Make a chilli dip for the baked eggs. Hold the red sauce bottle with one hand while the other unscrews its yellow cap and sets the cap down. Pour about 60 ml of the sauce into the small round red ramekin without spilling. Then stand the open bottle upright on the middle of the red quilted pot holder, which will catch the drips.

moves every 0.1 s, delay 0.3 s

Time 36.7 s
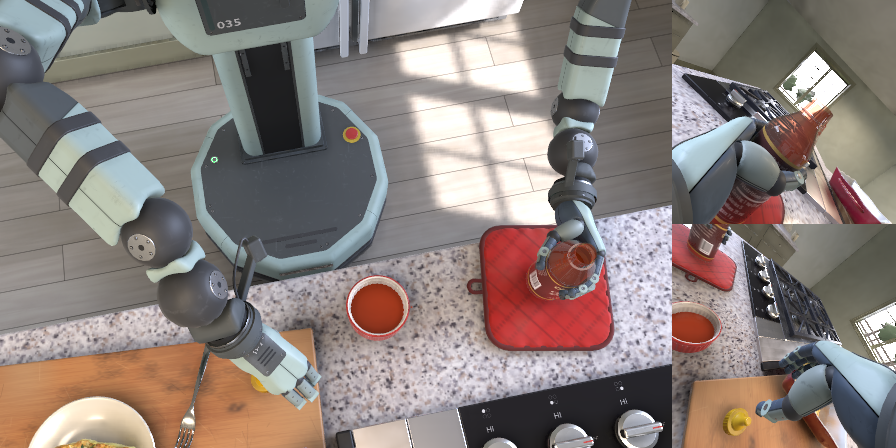C571 R481713279499600500578501438053t512507605i517571605m503572605r489572603e412645342 L569724311431490428428497569037t514483603i518430604m503436605r490433602e588691415

Lt500501500i500499500m500499500r500499500
L499498501
Lt501499500m500499500r500499500
Lt501498500i500500501r500499500
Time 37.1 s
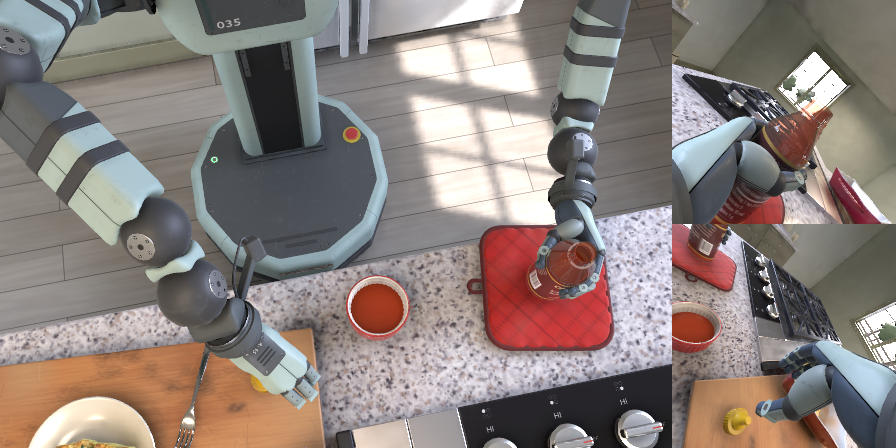C571 R481713279499600500578500437053t512507605i517571605m503572605r489572603e411645342 L570724311431490428428497569039t513484603i518429604m503436606r490433602e588691415

L499499501t501500500i500498500m500497500r500497500
Lt501506501i500494501m500491500r500492500
Lt500511501i500490500m500487499r500489500
L500499502t500516500i500490500m500488499r500489500
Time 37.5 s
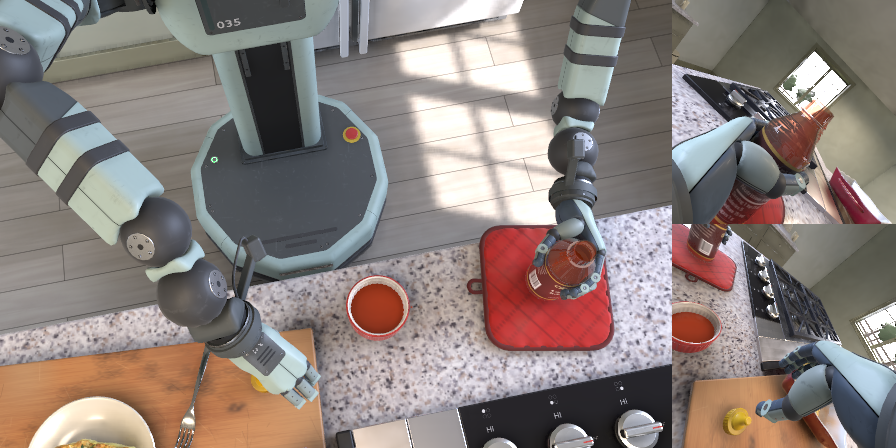C571 R481713279499600500578500437053t512507605i517571605m503572605r489572603e411645342 L570724311431490428428497569045t513488603i518427604m503434606r490431602e588691415

L504499506t500518499i500491500m500489500r500490500
L510498512t500513499i500495500m500490500r500492500
L518496520i500497499m501492500r500492500
L524494526t500501500r500495500
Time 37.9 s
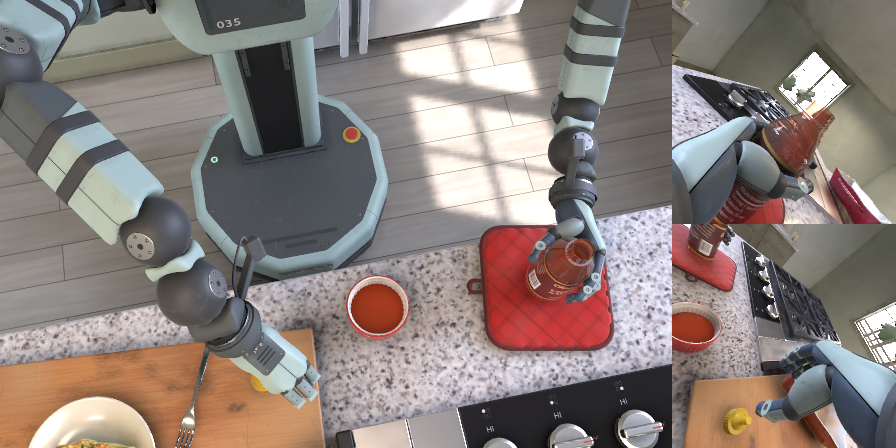C571 R481713279499600500578500437053t512507605i517571605m503572605r489572603e411645342 L570724311431490428428497569065t513498604i518417605m503423605r490421602e588691415

L527490529r500498500
L527488529m500499500
L524485526i500497499
L521484523i500497499
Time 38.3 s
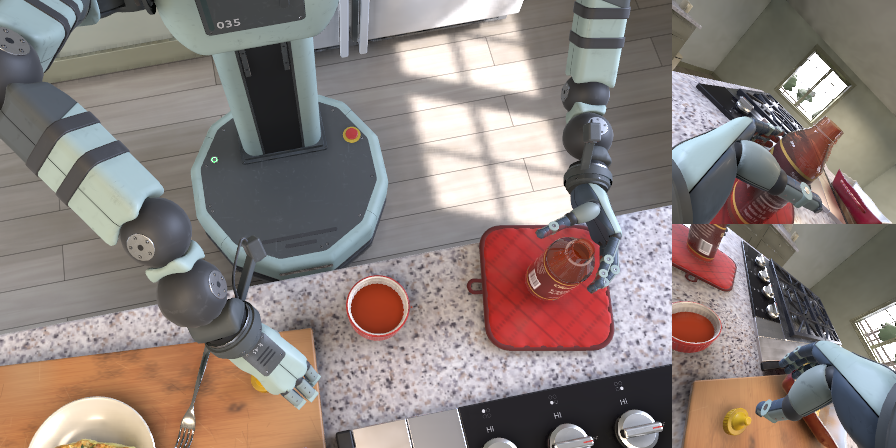C571 R481713279499600500578501438053t512507605i517571605m503572605r489572603e411645342 L577723318431490428428497569081t513511603i518413605m503412605r490411602e589691424

L517484519
L514485515
L507490509
L502495504
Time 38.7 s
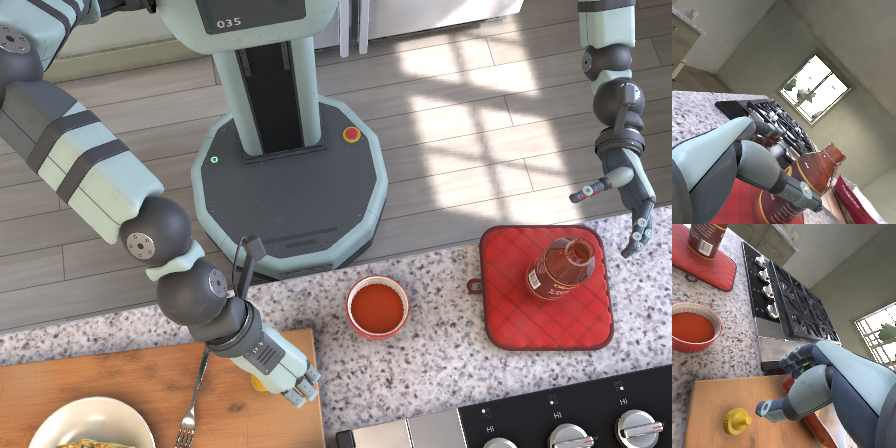C571 R481713279499600500578500437053t512507605i517571605m503572605r489572603e411645342 L587717329431490428428497569081t513510603i518413605m504412605r490411602e587692440

hold
hold
hold
hold
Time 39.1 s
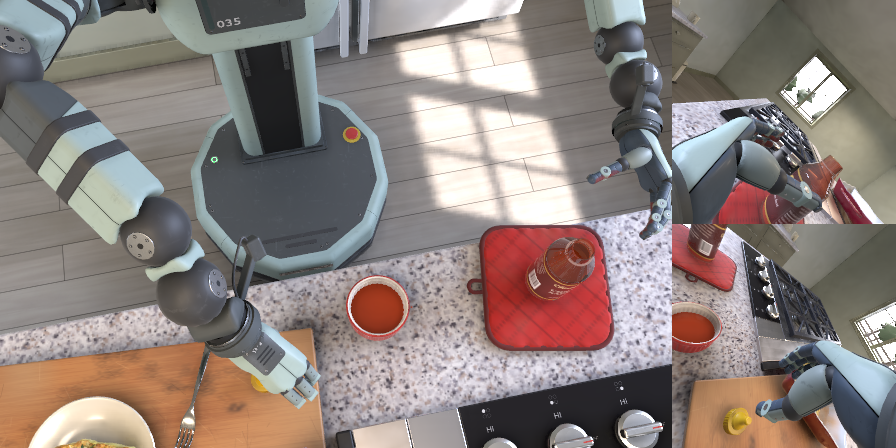C571 R481713279499600500578500437053t512507605i517571605m503572605r489572603e412645342 L591714333431490428428497570081t513510603i518413605m504412605r490411602e585694446

hold
hold
hold
hold
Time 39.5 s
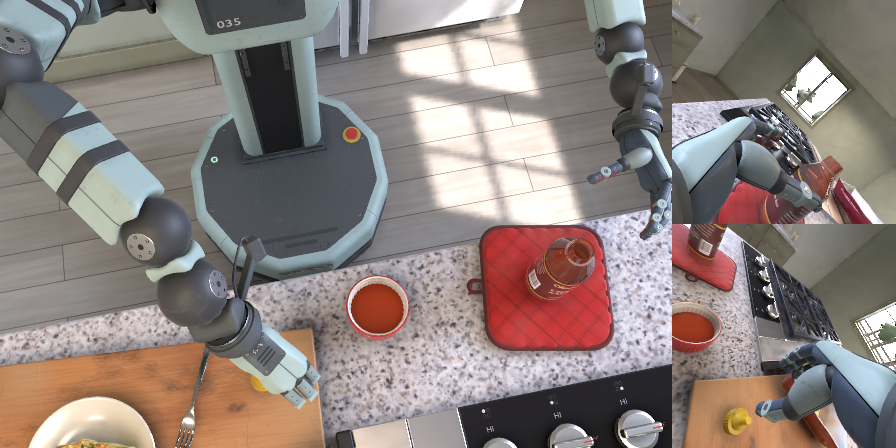C571 R481713279499600500578501438053t512507605i517571605m503572605r489572603e412645342 L591714333431490428428497569081t513510603i518413605m504412605r490411602e585694446

hold
hold
hold
hold
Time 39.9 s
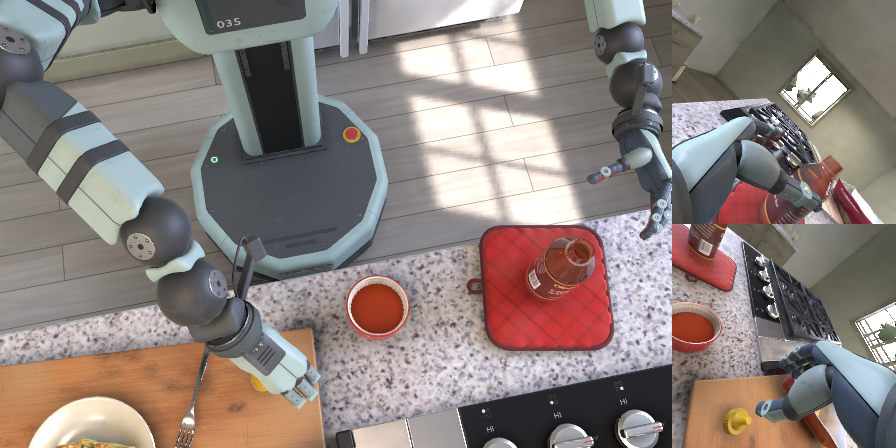C571 R481713279499600500578500438053t512507605i517571605m503572605r489572603e412645342 L591714333431490428428497569081t513510603i518413605m504412605r490411602e585694446

hold
hold
hold
hold
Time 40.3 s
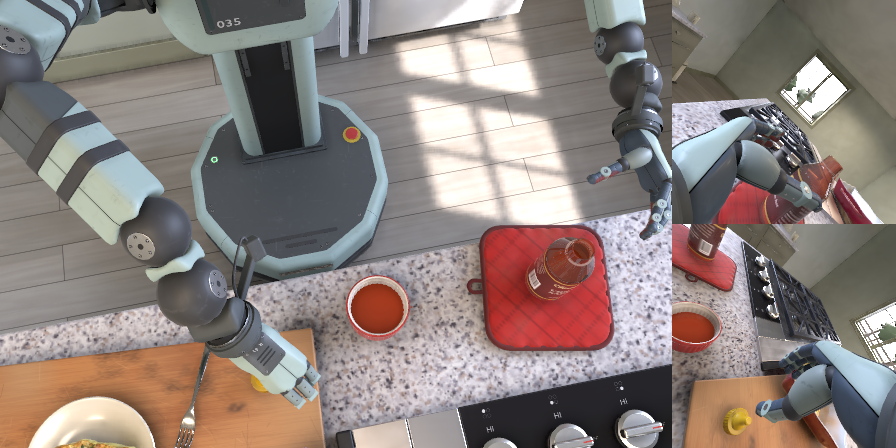C571 R481713279499600500578500437053t512507605i517571605m503572605r489572603e412645342 L591714333431490428428497570081t513510603i518413605m504412605r490411602e585694446

hold
hold
hold
hold
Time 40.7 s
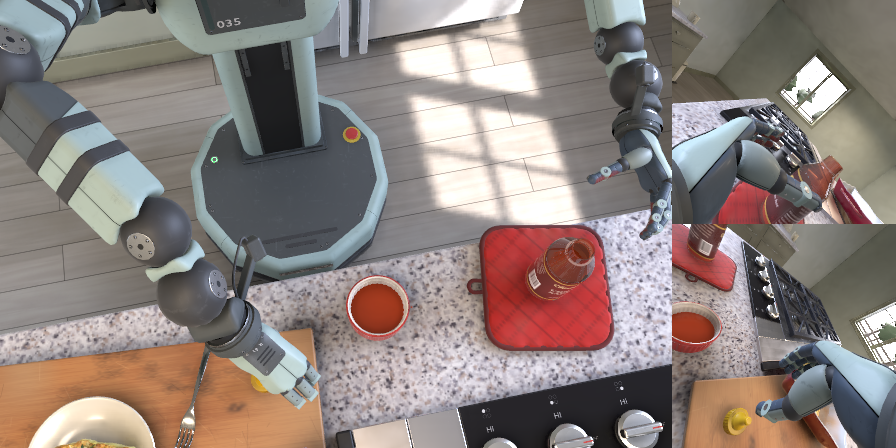C571 R481713279499600500578500437053t512507605i517571605m503572605r489572603e412645342 L591714333431490428428497570081t513510603i518413605m504412605r490411602e585694446

done
